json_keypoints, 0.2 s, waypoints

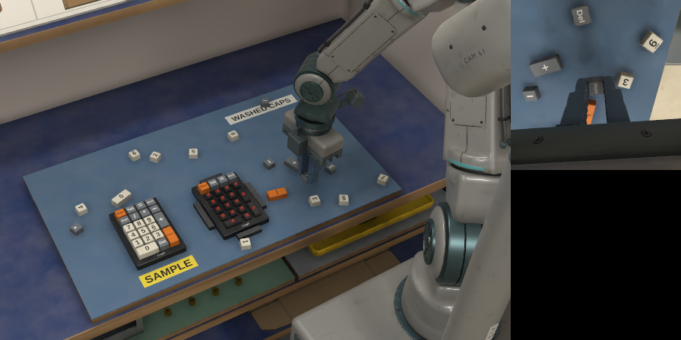R 433 6 59, 0 0 -100, -100 -10 0, 16. Camera -366 642 1104, 58 -38 -72, -52 -85 3
{"arm": {"points": [432.0, 6.2, 178.9, 450.6, 8.0, 59.0, 414.4, 4.5, 58.9]}}

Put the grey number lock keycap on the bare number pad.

{"arm": {"points": [438.1, 22.9, 191.2, 448.4, 20.7, 71.3, 428.9, 24.9, 71.2]}}
